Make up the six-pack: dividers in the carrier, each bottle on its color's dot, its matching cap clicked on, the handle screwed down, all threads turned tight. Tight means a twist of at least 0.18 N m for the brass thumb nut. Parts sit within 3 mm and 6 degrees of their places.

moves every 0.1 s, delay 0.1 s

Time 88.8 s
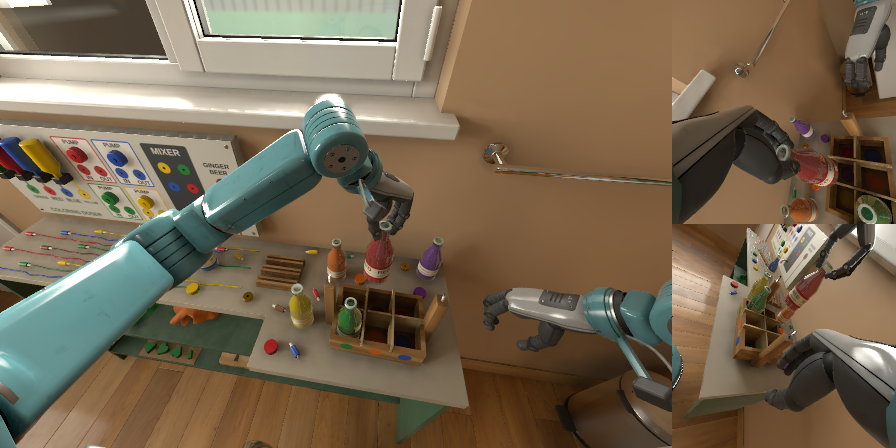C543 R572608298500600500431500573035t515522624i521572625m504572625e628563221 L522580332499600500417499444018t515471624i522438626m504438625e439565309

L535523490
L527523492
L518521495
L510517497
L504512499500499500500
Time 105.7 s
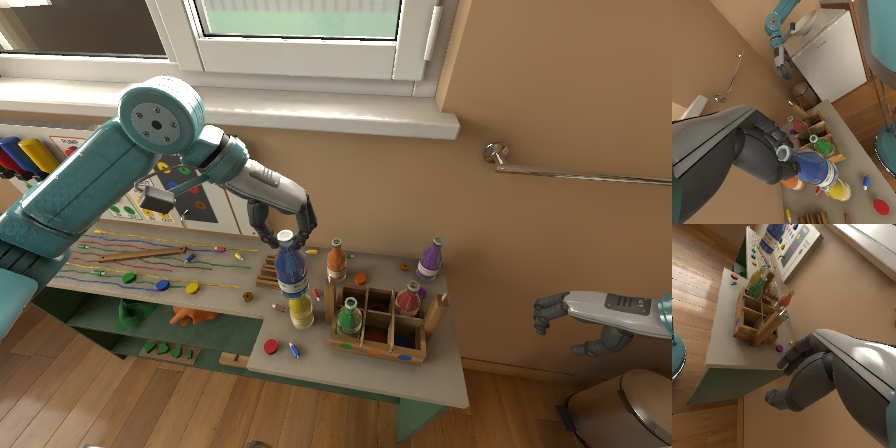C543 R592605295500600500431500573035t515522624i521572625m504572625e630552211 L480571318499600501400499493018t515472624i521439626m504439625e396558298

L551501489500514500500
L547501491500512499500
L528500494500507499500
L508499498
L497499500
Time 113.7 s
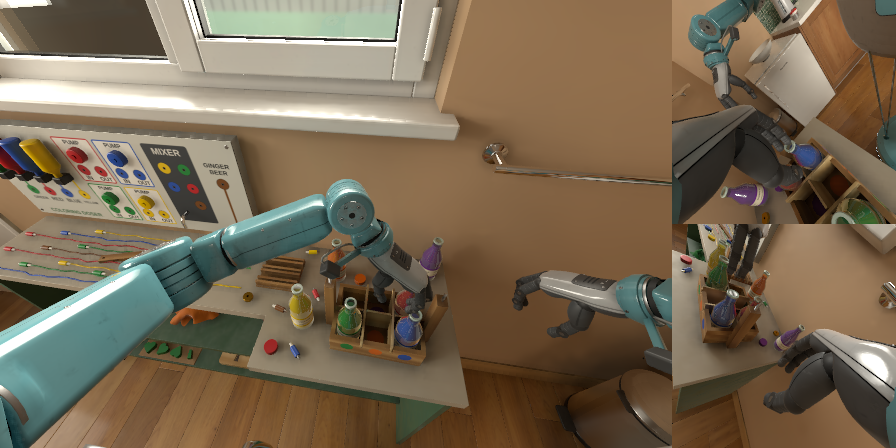C543 R588606306500600499456501590044t515517624i522576625m504577625e628561220 L523604313500600501404500530036t515478624i521428626m504428626e434573305

R490501525500520500500 L445498508499484501500
R490500525500520499500 L445499508499484501500
R490500525500520499500 L445501508499484500500
R489501525501520500500 L445503508500484500500
R489501525501520500500 L445504508500484500500
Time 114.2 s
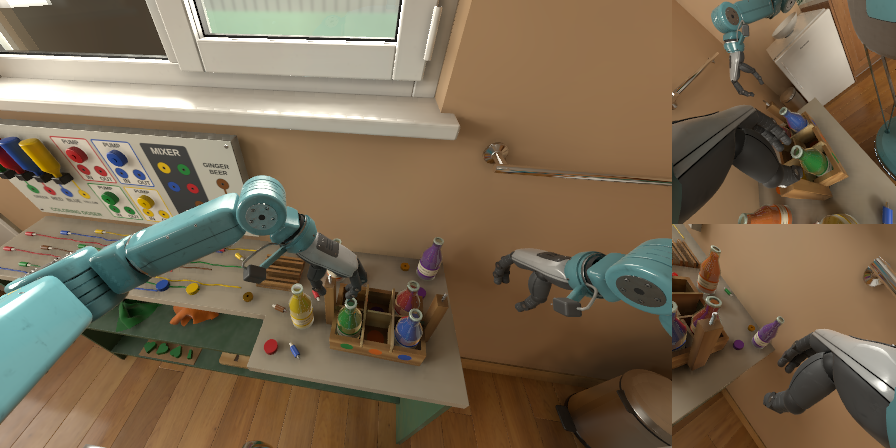C543 R583606319500600499491501600044t515517624i522576625m504577625e620576234 L494602317500600500400500501036t515478624i521428626m504428626e405572297

R490501525500520500500 L445505508500484501500
R490501525500519499500 L445507508499484501500
R489501525500519499500e477507532 L446510507499484500500
R489501525500520500500e477504531 L447512507500484500500
R490501525500520500500 L450515507500485501500
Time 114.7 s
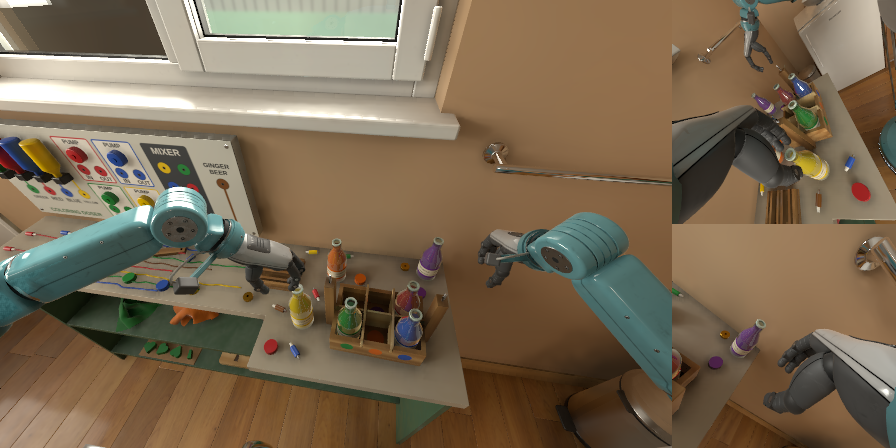C543 R577607332500600499526501597044t515517624i522576625m504577625e607584251 L466606321500600500404500472036t515478624i521428626m504428626e381565280

R490502525500519499500 L457519506500488501500
R490502525501519499500 L467521505500491500500
R490501525501520500500 L480521503500494500500
R490501524500520500500 L490518501
R490501525500519500500 L497511501
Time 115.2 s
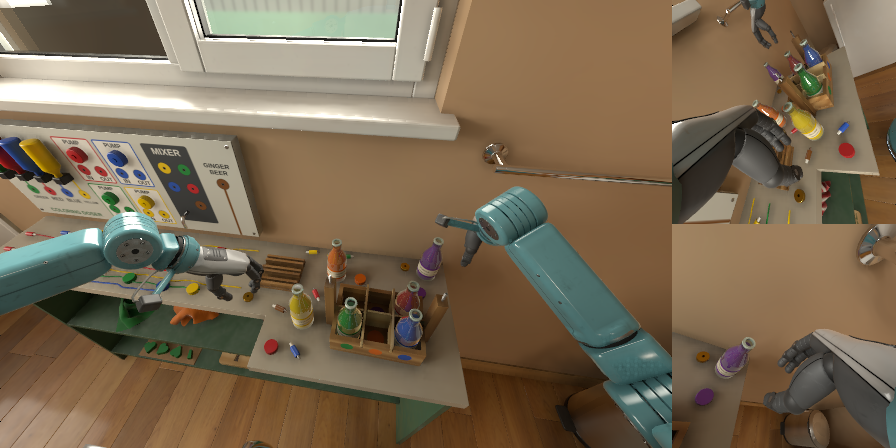C543 R572608346500600499558501581044t515517624i522576625m504577625e593585267 L446615323500600500411500454036t515478624i521428626m504428626e371558267

R490502525500519499500
R490501525500520499500 L500500500
R490501524501519500500
R491501521501516500500
R492503517500513500500
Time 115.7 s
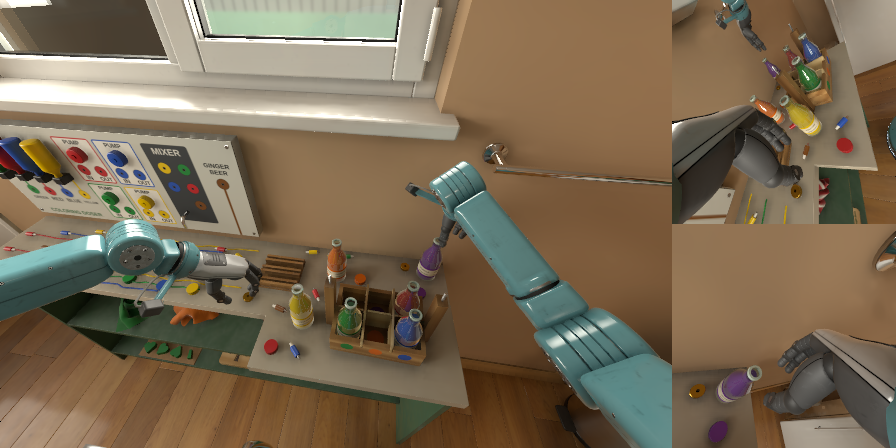C543 R567608358500600499583501556044t515517624i522576625m504577625e576580281 L445618324500600500412500453036t515478624i521428626m504428626e371558267

R495505512500510500500
R497506507501506499500
hold
hold
hold
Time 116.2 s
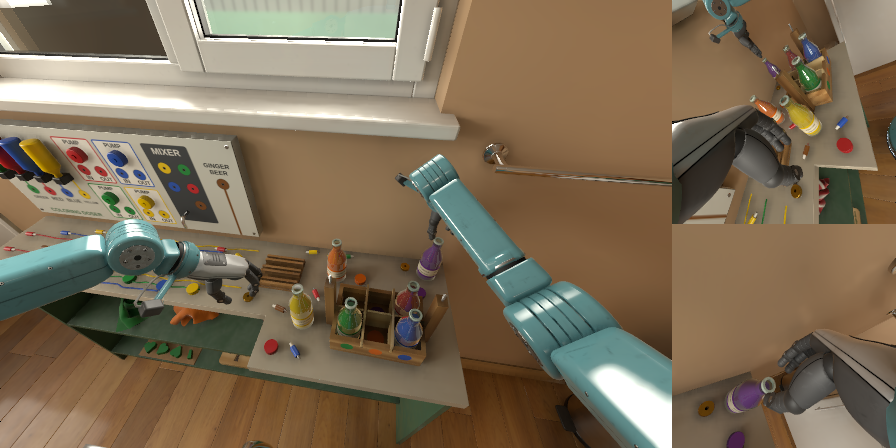C543 R564610364500600499590500543044t515517624i522576625m504577625e567575286 L445618324500600500412500453036t515478624i521428626m504428626e371558267

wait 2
R500502500500500501500
R500505500
R500510500
R500514500
R500518500
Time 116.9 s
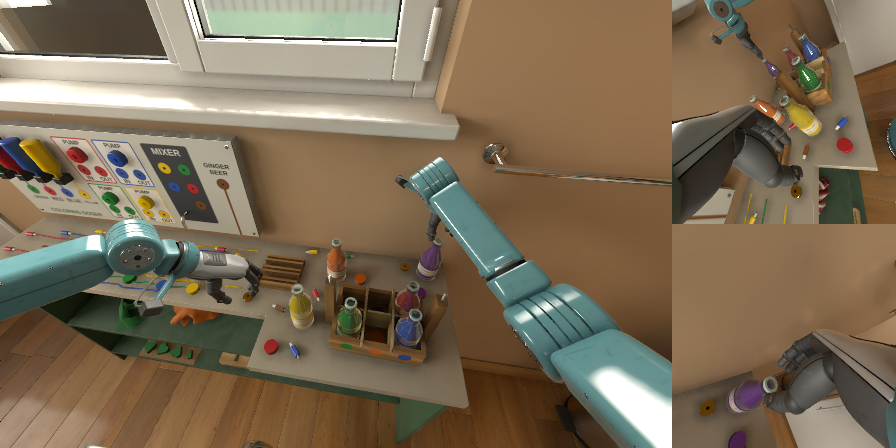C543 R564613364500600500590501543044t515517624i522576625m504577625e567576285 L445618324500600500412500453036t515478624i521428626m504428626e371558267

R500519500
R500517500
R500513500
R499507500
hold
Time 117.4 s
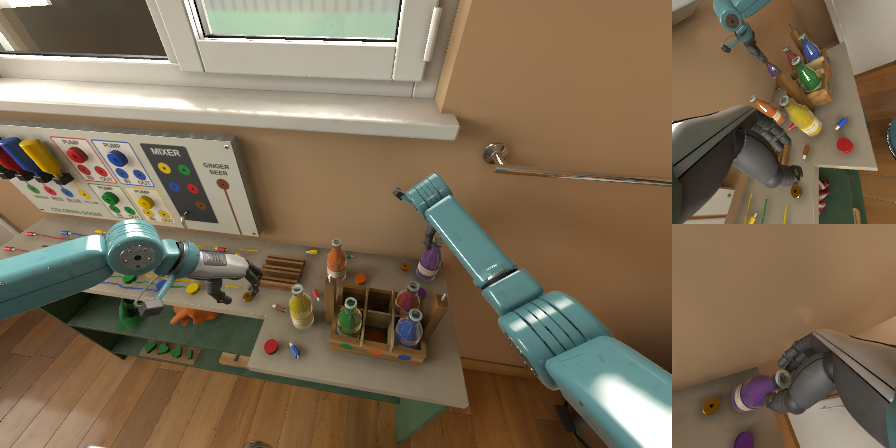C543 R564621364500600500590501543044t515517624i522576625m504577625e566578284 L445618324500600500412500453036t515478624i521428626m504428626e371558267

R500500500
Rt500504500i500497500m500497500
Rt500506500i500495500m500495500
Rt500506500i500495500
Rt500505500i500495500m500495500
Rt500504500i500495500m500495500
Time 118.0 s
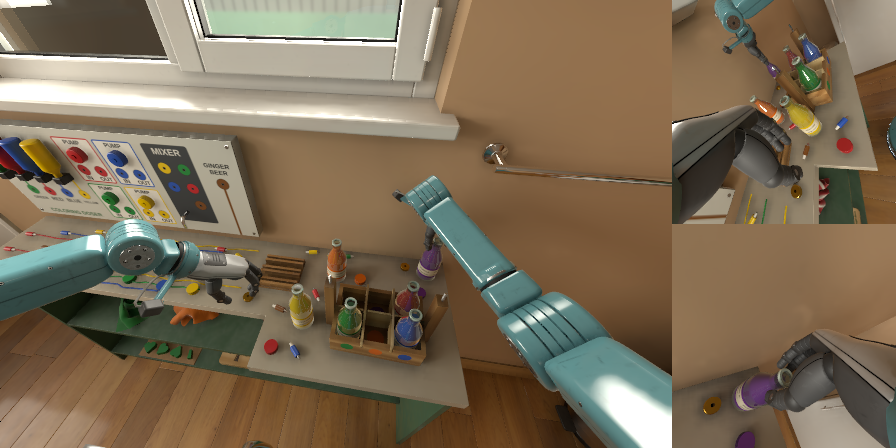C543 R564622364500600500590501543035t515522624i521572625m504573625e566579284 L445618324500600500412500453036t515478624i521428626m504428626e371558267

Rt500504500i500495500m500495500
Rt500504500i500495500m500495500
Rt500504500i500495500m500495500
Rt500505500i500495500m500495500
Rt500500499i500495500m500495500
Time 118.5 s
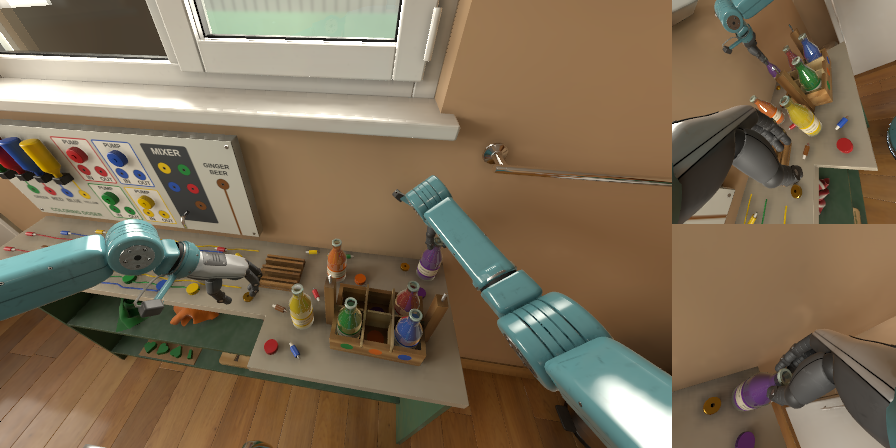C543 R564622364500600500590501543022t515527625i521565625m504565625e566579284 L445618324500600500412500453036t515478624i521428626m504428626e371558267

Rt500501500i500499500m500499500
Rt500508498i499496498m500499499
Rt501515496i499493497m500498498
Rt501518495i499490497m500496498
Rt501516495m500495498
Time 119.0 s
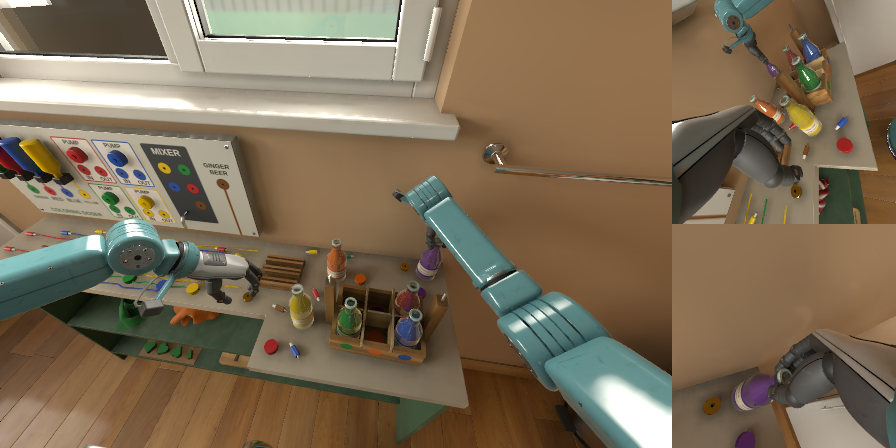C543 R564622364500600500590500543019t515529624i521563625m504563625e566579284 L445618324500600500412500453036t515478624i521428626m504428626e371558267

Rt501515496i499489497
hold
hold
R500495500
R500489499
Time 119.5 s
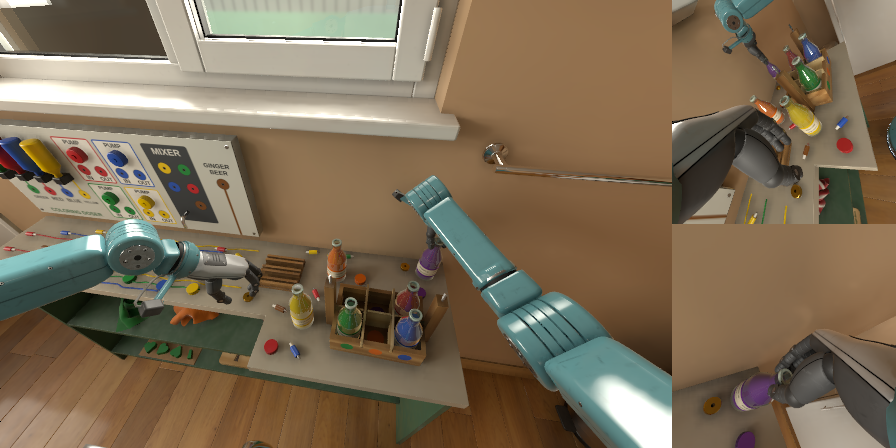C543 R564621364500600500590501543018t515529624i521562625m504563625e566579284 L445618324500600500412500453036t515478624i521428626m504428626e371558267

R497478498500499500500
R494470496500497500500e508495502
R488461491500493500500e511496501
R483458487500490500500e510497500
R477457481500487500500
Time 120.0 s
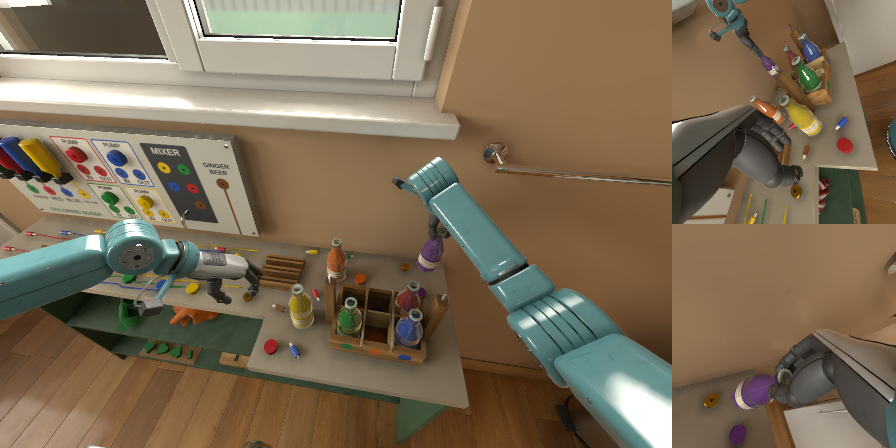C543 R560608361500600500587500549018t515529624i521562626m504563625e569577284 L445618323500600500412500453036t515478624i521428626m504428626e370558266

R473458479500485499500e509494501
R474465481500486499500e525476507
R479473483499488500500e532464510
R483479484499490500500e528464509
R479478482499488500500e520467508
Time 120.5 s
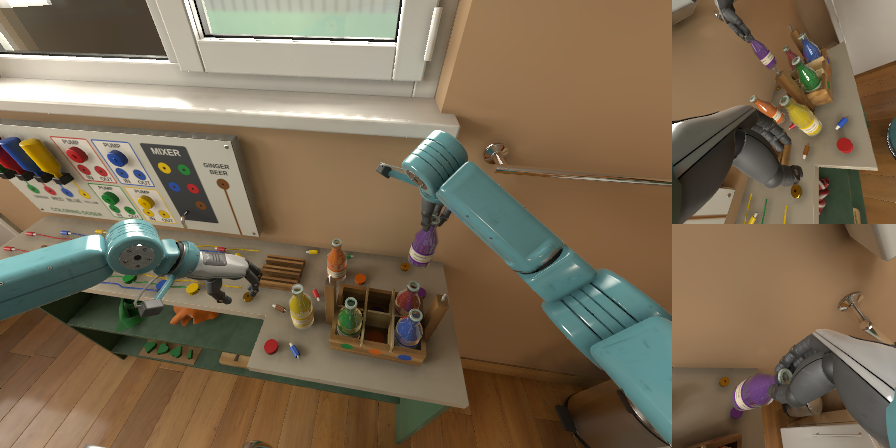C543 R549591352501600501573499568018t515529624i521562626m504563625e578570286 L445618323500600500412500453036t515478624i521428626m504428626e371558267

R473473478499485500500e515466508
R467472474499482500500e510465507
R465476472499480500500e507466506
R467487473499481500500e504471505
R470502476499483500500e503479503
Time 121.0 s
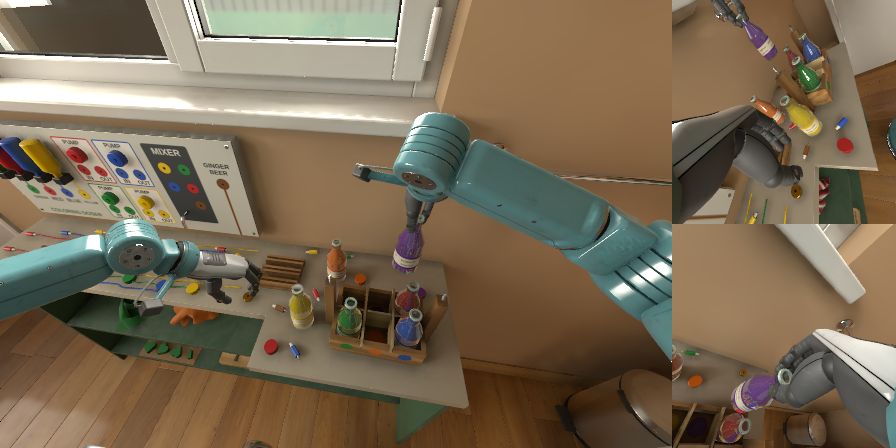C543 R534579339502600501550498587018t515529624i521562626m504563625e585553290 L445618324500600500412500453036t515478624i521428626m504428626e371558267

R474516480499486501500e501485502
R481527485499489501500e502493500
R488531491499493501500e501503499
R494529495e500510498
R498523498500499500500e500511498
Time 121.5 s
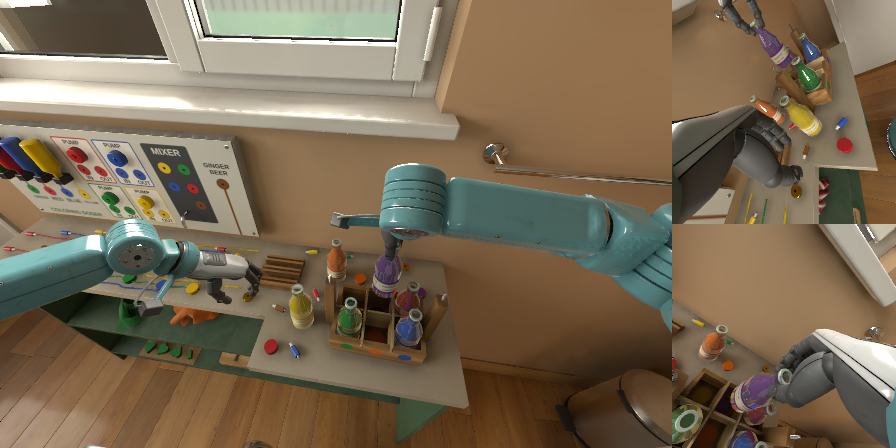C543 R524590331502600500532500595018t515529624i521562626m504563625e586547291 L445618323500600500412500453036t515478624i521428626m504428626e371558267

R499515499e500508499
R500507500
R500502500
hold
hold
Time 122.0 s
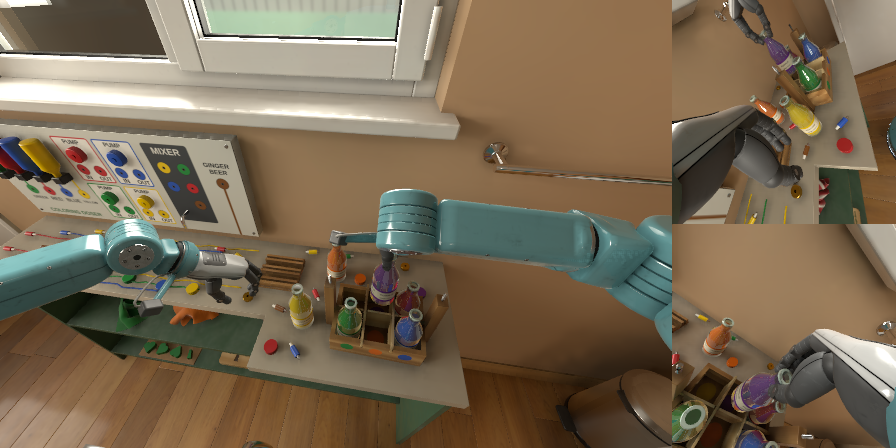C543 R523596331502600500531500595018t515529624i521562626m504563625e586551290 L445618323500600500412500453036t515478624i521428626m504428626e371558267

hold
hold
R500499500
R500500500
R500505500
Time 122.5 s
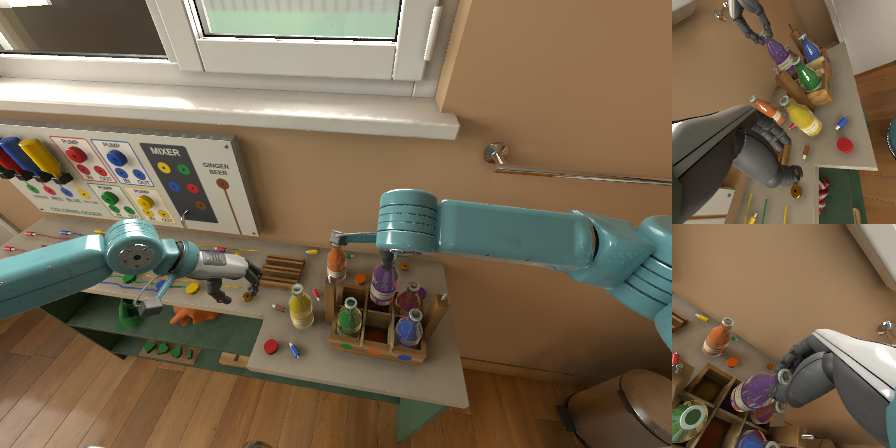C543 R523596331502600500531500595018t515529624i521562626m504563625e586551290 L445618323500600500412500453036t515478624i521428626m504428626e371558267

R500510500
R500516500
R500520500
R500524500
R500525500
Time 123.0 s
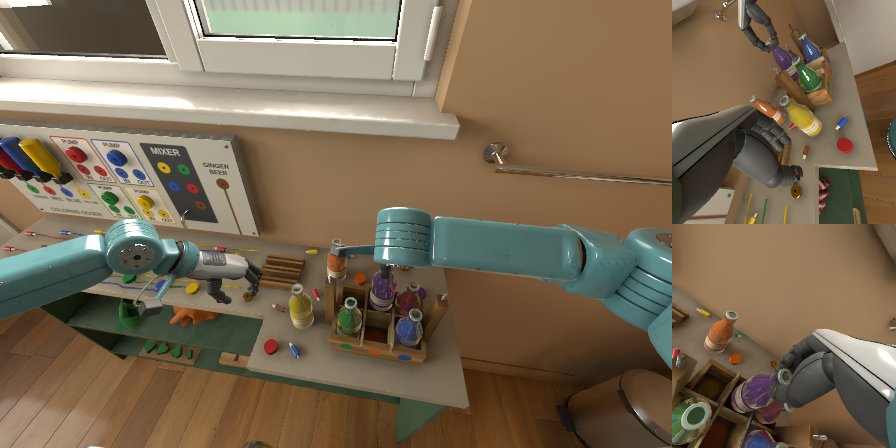C543 R523604331502600500531500595018t515529624i521562626m504563625e586554289 L445618323500600500412500453036t515478624i521428626m504428626e371558267

R500524500e499510497
R500521500e499508498
R500516500e499506498
R500511500
hold
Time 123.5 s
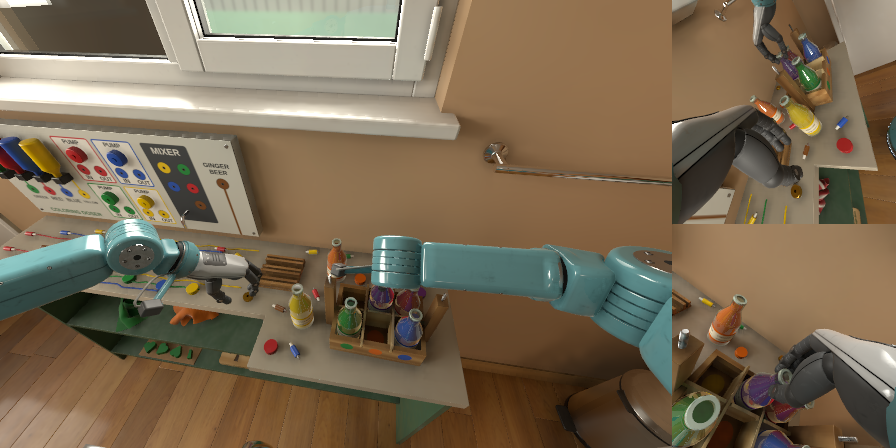C543 R523616331502600500532500595018t515529624i521562626m504563625e585560288 L445618323500600500412500453036t515478624i521428626m504428626e371558267

R500501499
hold
hold
hold
R500499500
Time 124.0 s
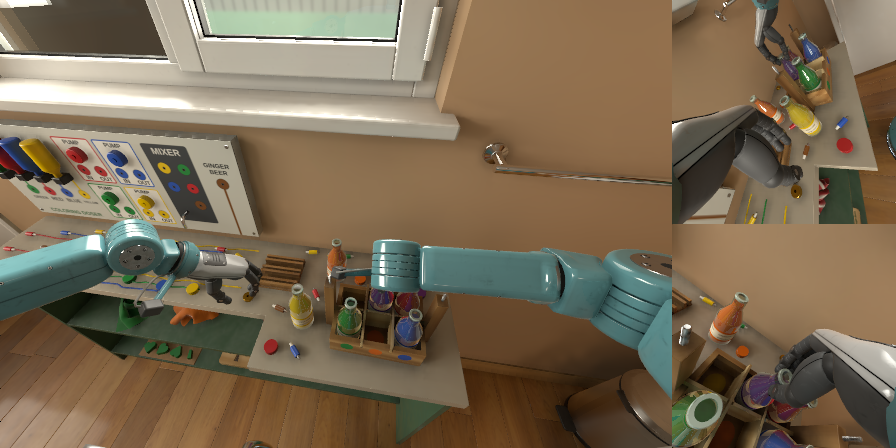C543 R523617331502600500531500595018t515529624i521562626m504563625e585561287 L445618323500600500412500453036t515478624i521428626m504428626e371558267

R499501500
R499502499501500500500
hold
R500502499
R500503500
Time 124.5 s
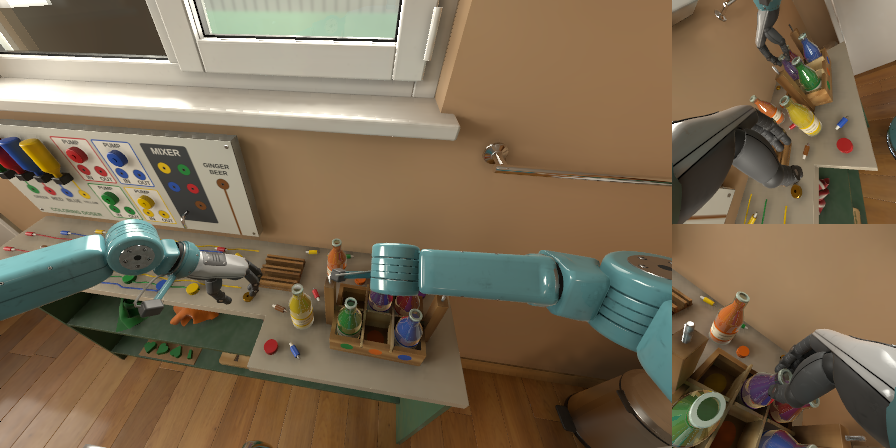C543 R523618331502600501531499595018t515529624i521562626m504563625e585561287 L445618323500600500412500453036t515478624i521428626m504428626e371558267

R500506499
R500507499
R500506498499500500500
hold
R500505499
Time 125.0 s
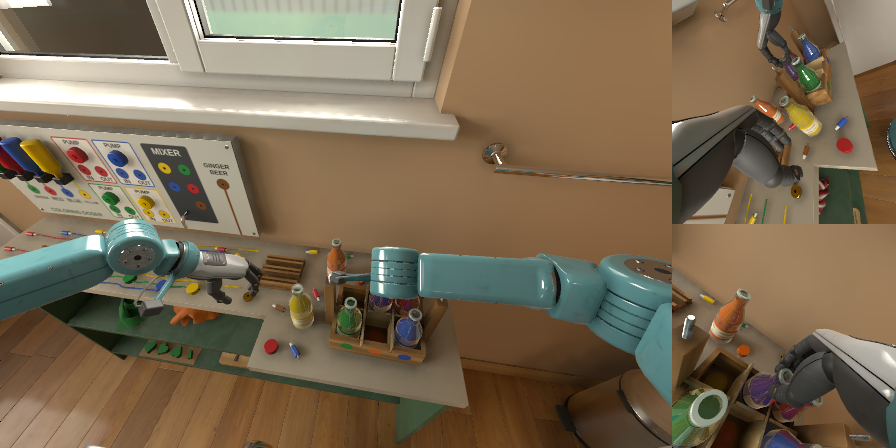C543 R523619331502600501532499595018t514530624i521562625m504563625e585562287 L445618324500600500412500453036t515478624i521428626m504428626e371558267

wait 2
R500506499t502507498i500495498m500498499
Rt499500500i500499500m500499500
Rt500499500i500501500m500501500
Rt500499500i500502500m500502500
Rt500498500i500502500m500502500
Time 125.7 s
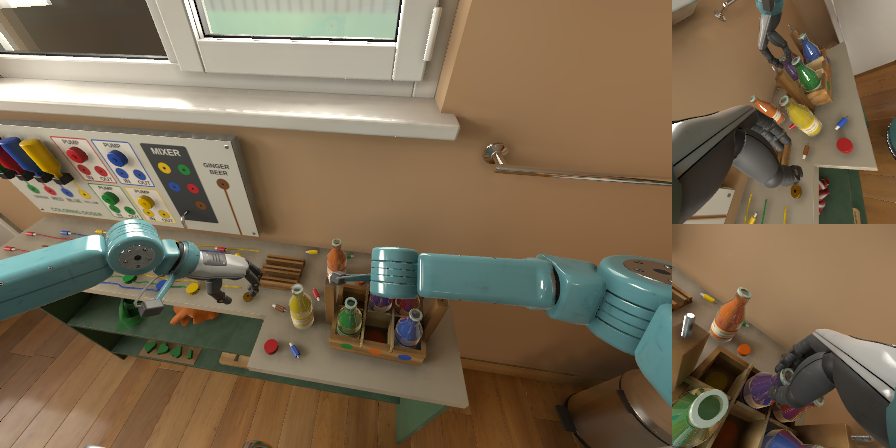C543 R523620331502600500532499595021t514528624i521563626m504564625e585563287 L445618323500600500412500453036t515478624i521428626m504428626e371558267

Rt500497500i500503500m500503500
Rt501494500i500509500m500508500
hold
Rt501497500i500505500m500504500
Ri500501500
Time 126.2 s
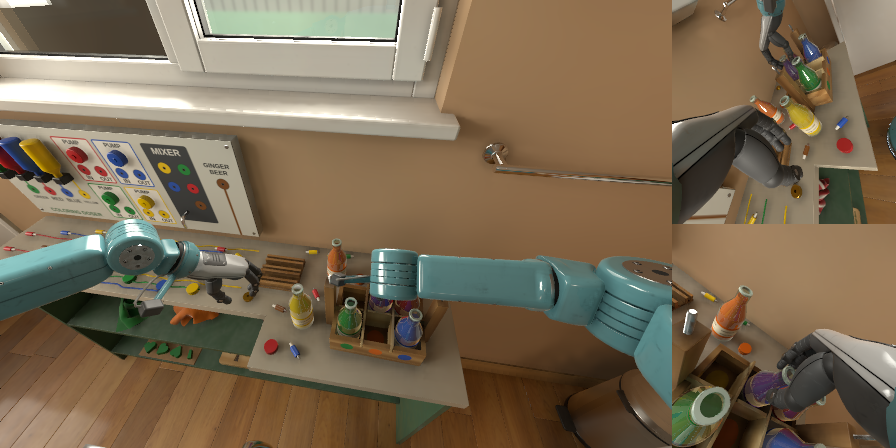C543 R523621330502600500531499595035t514522624i521572626m504572625e585563287 L445618323500600500412500453036t515478624i521428626m504428626e371558267

Ri500499500
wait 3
R500489500 L508499506500499500500t500505500i500495500m500495500
R502478499 L517497512
R514472498500499500500 L525495518500499500500
R527471496500497500500e530480492 L530494522500499500500
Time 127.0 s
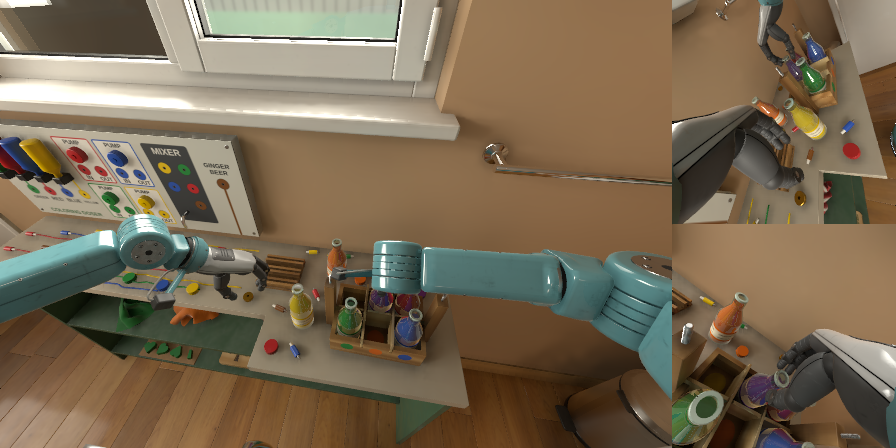C543 R524615330502600500531499595035t515522624i521572625m504572625e586561287 L449617327500600500412500452044t515482624i521424626m504423626e373561269

R539470495500496500500e540476485 L536493526500498500500
R545469494500496500500e544476478 L540493529500498500500
R547469494499496500500e545478472 L542493530500498500500
R547470493499495500500e544479467 L542492530501498500500
R549472493500495501500e542480461 L542492531501498500500
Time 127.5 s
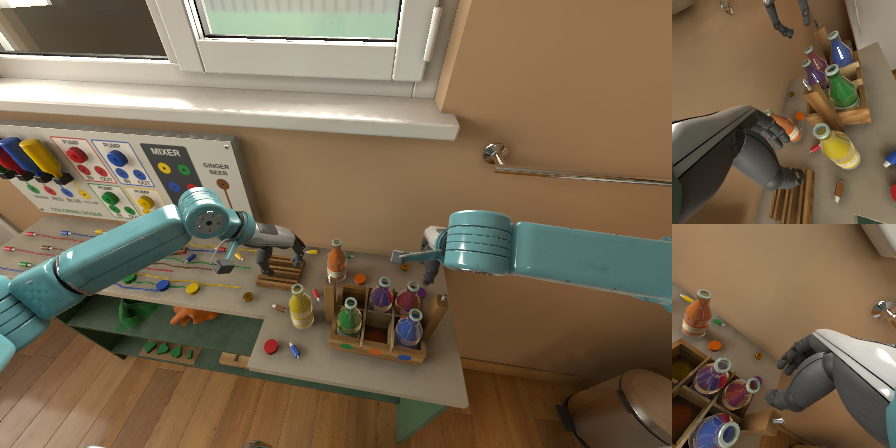C543 R545599327501600500525499597035t515522624i521572625m504572625e605550278 L469614341500600499414499450046t515483624i521423626m504423626e389571285

R550477493500495501500e538483457 L541493531501498500500
R551492493500495500500e533490454 L541493530500497500500
R549509493500495500500e526498455 L539493528
R539529494e518506464 L535494526501498500500
R527543497500498500500e509511477 L529496522
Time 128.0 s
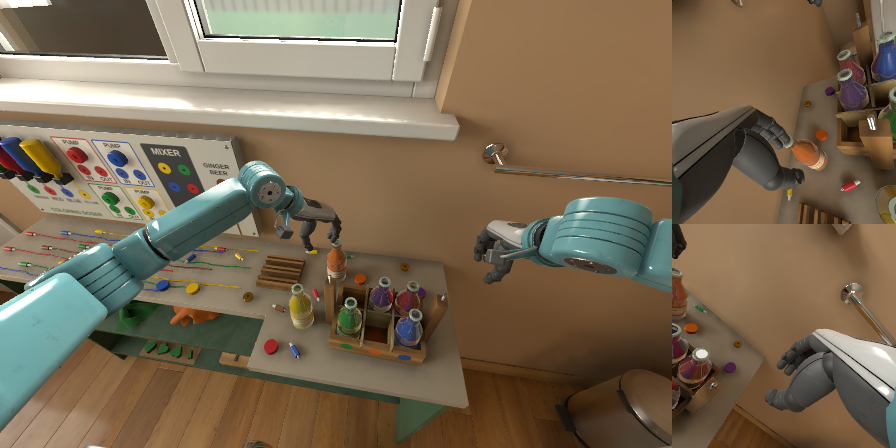C543 R570595324500600501516499599035t515522624i521572625m504572625e624544256 L490610356500600499415499447046t515483624i521423626m504423626e412573300

R515547498 L521500515
R507542499500499500500 L512503509
R503533499 L505504504
R501524500
R500513500
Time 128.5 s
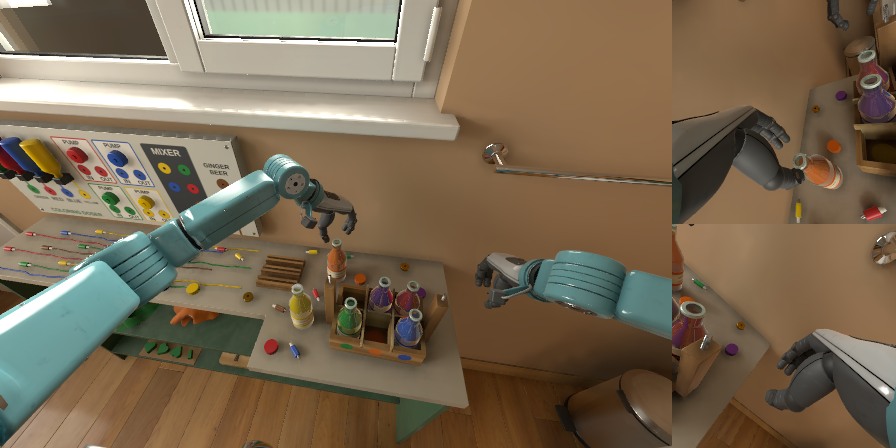C543 R576616323500600500514500599035t515522624i521572625m504572625e626550249 L498610362500600500416500446046t515483624i521423626m504423626e423571304

hold
L500500500500499500500
hold
hold
hold
L500501499
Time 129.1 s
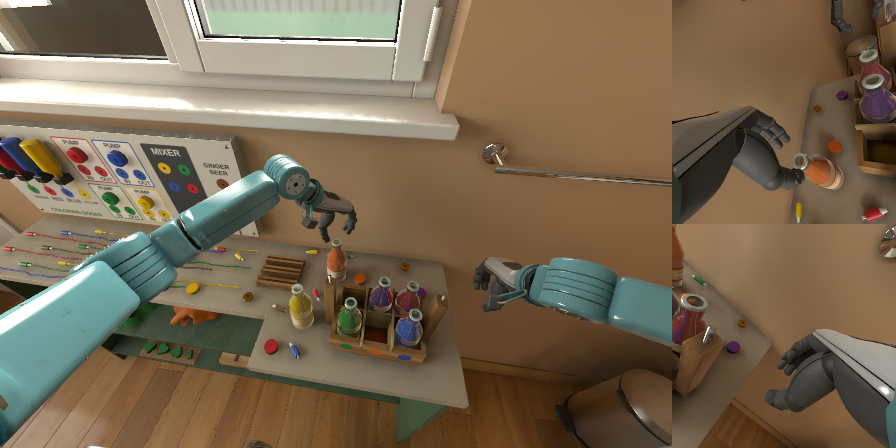C543 R576618323500600500514500599035t515522624i521572625m504572625e625552250 L498610362500600500416500445046t515483624i521423626m504423626e423571304

L500504499500500499500
L500510499
L500515499
L500519500
L500520500
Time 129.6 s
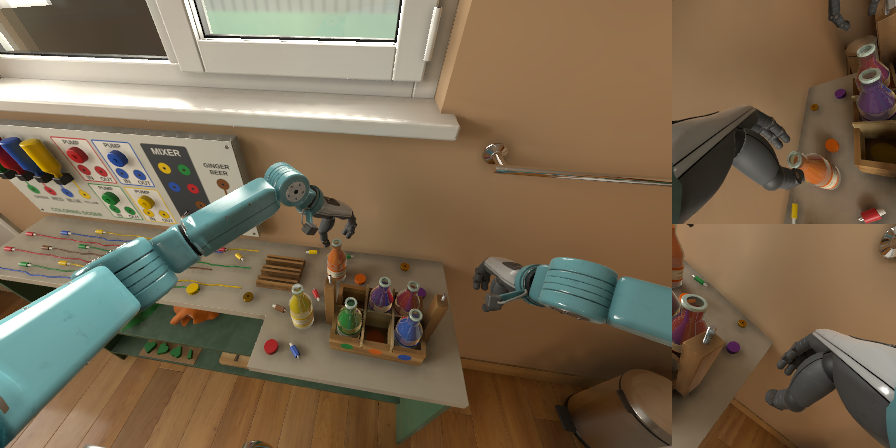C543 R576618323500600500514500599035t515522624i521572625m504572625e625552250 L498615362501600500416500445046t515483624i521423626m504423626e423573303

L500517500
L500513500
L500507500
hold
hold
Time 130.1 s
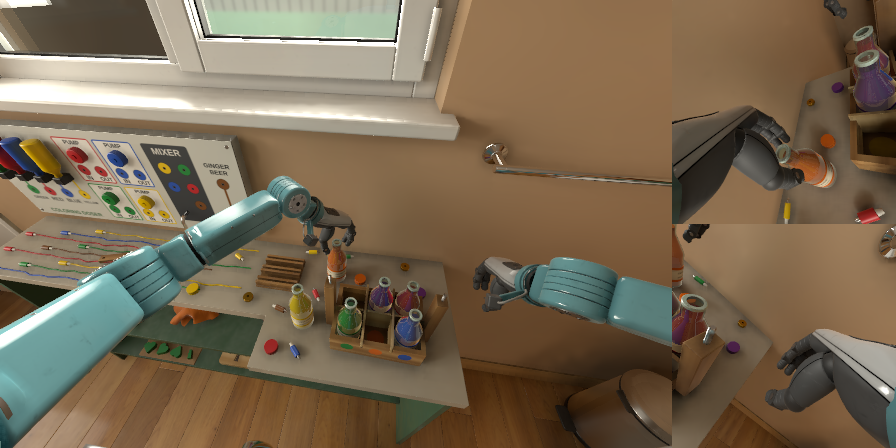C543 R576618323500600500514500599035t515522624i521572625m504572625e625552250 L498622362501600500416500445046t515483624i521423626m504423626e424576302

Lt500496500i500504500m500503500
Lt500494500i500506500m500505500
Lt500494500i500506500m500506500
Lt500495500i500506500m500506500
Lt500496500i500506500m500506500
Lt500496500i500506500m500506500
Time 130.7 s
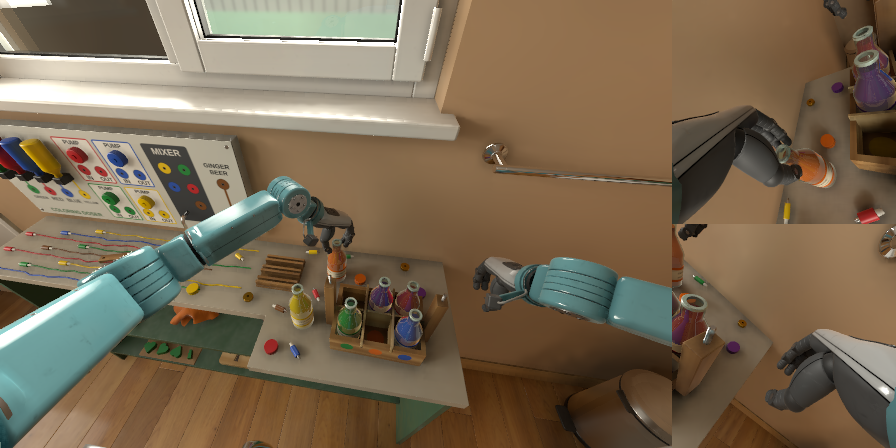C543 R576618323500600500514500599035t515522624i521572625m504572625e625552250 L498622362501600500416500445031t515476624i521431626m504430626e424576302

Lt500496500i500506500m500506500
Lt500496500i500507500m500506500
Lt500496500i500507500m500506500
Lt500499500i500503499m500501499
Lt500493498i500505498m500501499
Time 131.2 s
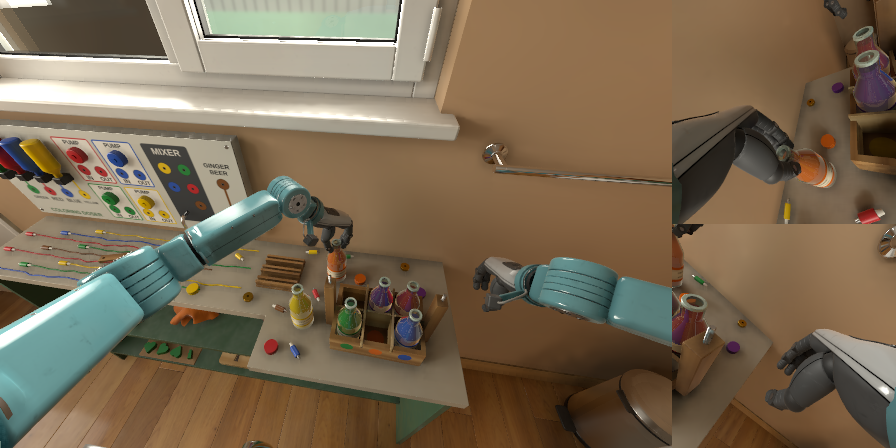C543 R576618323500600500514500599035t515522624i521572625m504572625e625552250 L498621362501600500416501445020t515473625i521438626m504438626e424576302

Lt501487496i499508497m500503498
Lt502483495i499511496m500505498
Lt502485496
Lt502485496i499512496m500506498
hold
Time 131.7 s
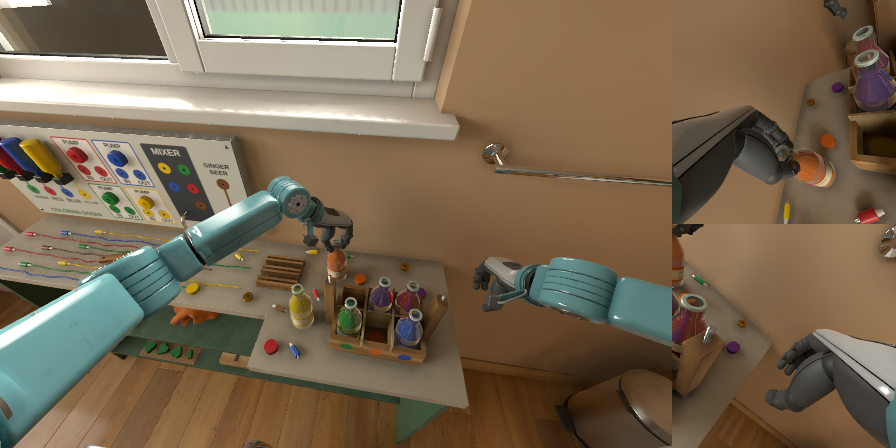C543 R576618323500600500514500599035t515522624i521572625m504572625e625552250 L498622362501600500416500445018t515471624i521439626m504438625e424576302

hold
L500495500
L500489499
L501477499
L503467496
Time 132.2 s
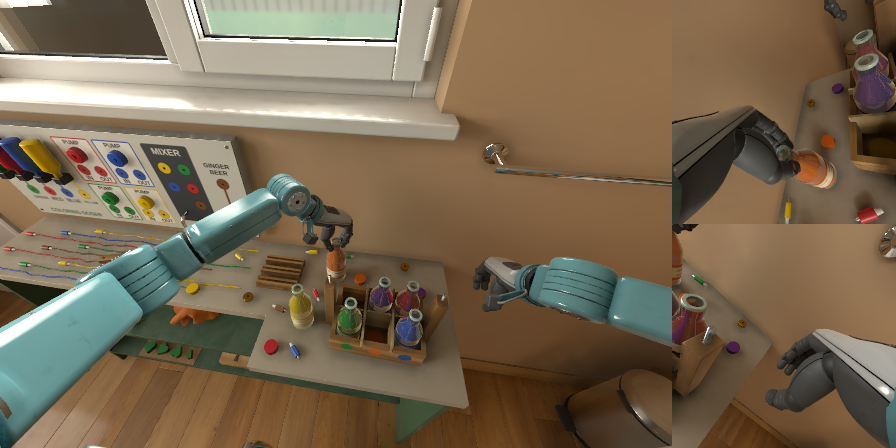C543 R576618323500600500514500599035t515522624i521572625m504572625e625552249 L498619361500600500416500445018t515471624i521439626m503438625e423575302

L505458491e494484508
L507455486
L511454479
L514454472
L517457466500499501500
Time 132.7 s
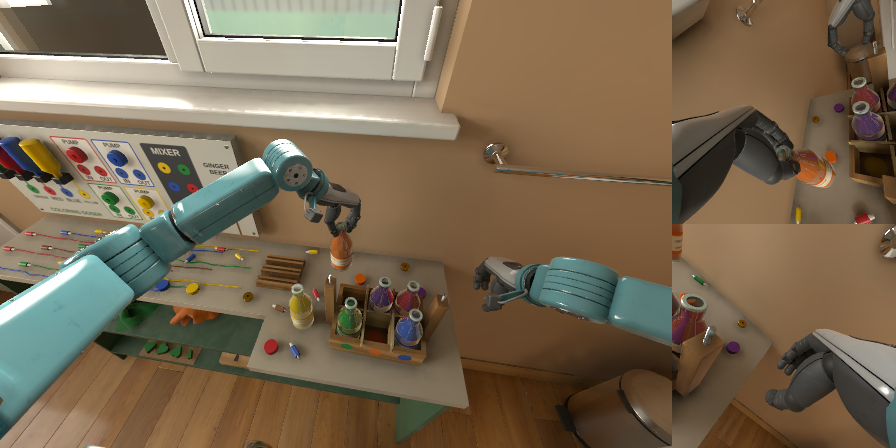C543 R576618323500600500514500599035t515522624i521572625m504572625e625552249 L502598354501600500416501445018t515471624i521439626m503438625e421569305

L518460463
L520465460
L521469458499500500500
L523476455
L523485454499499500500t501484495m501505498
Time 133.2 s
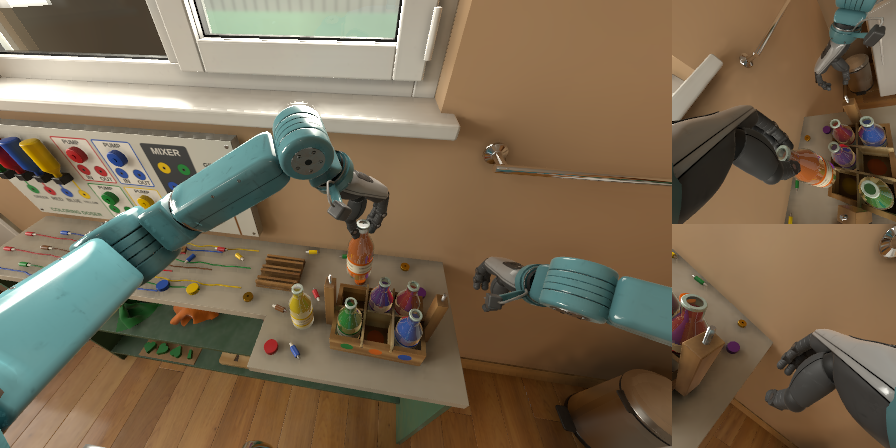C543 R576618323500600500514500599035t515522624i521572625m504572625e625552250 L511580334500600500417500444018t515471624i521439626m503438625e426563308

L521500457
L518514463
R500500500 L513527473
L508533482500500501500e502517493
L504532490e498515493
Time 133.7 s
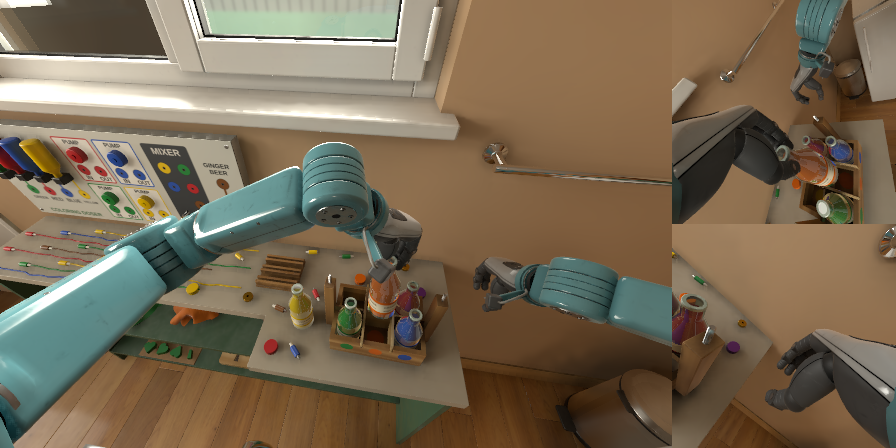C543 R576618323500600500514500599035t515522624i521572625m504572625e625552250 L520585316500600500418499443018t515471624i521439626m504438625e434566308

L502526496e496513494
L501518499e496509495
L500511500
hold
hold
